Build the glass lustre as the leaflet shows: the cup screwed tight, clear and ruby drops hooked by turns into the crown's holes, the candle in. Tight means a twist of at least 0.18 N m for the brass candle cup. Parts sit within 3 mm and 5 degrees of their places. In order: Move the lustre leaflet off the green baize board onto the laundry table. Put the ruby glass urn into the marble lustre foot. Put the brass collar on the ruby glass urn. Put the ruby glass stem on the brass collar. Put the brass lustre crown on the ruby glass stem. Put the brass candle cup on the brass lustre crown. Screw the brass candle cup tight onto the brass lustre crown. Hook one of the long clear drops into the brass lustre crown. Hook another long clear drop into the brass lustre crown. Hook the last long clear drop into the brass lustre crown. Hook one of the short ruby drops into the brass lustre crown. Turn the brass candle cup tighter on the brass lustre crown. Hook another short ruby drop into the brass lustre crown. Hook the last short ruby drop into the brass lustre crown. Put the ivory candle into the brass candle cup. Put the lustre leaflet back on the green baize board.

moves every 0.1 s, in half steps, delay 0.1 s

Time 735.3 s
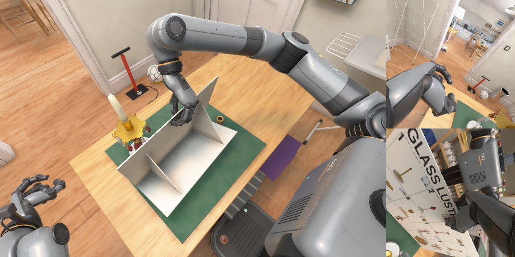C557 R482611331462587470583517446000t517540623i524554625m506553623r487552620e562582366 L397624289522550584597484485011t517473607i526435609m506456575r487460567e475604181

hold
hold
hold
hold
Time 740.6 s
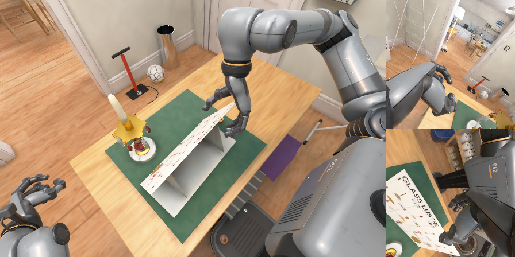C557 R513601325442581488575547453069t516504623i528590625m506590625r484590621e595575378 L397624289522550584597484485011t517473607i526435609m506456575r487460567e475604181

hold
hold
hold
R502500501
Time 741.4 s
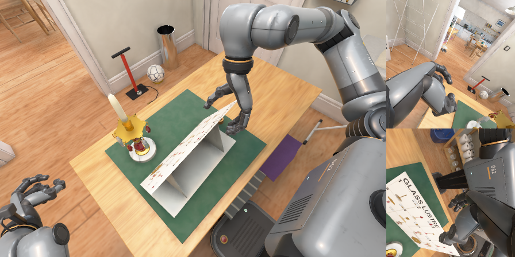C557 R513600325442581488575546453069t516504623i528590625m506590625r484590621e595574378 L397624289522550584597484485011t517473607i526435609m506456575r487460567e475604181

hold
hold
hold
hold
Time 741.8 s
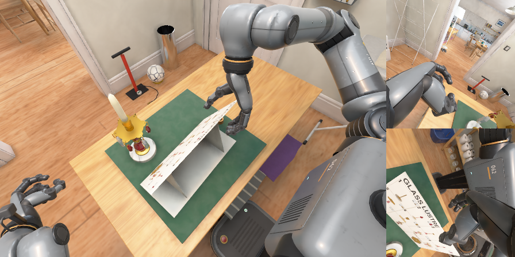C557 R513600325442581488575546453069t516504623i528590625m506590625r484590621e595574378 L397624289522550584597484485011t517473607i526435609m506456575r487460567e475604181

done
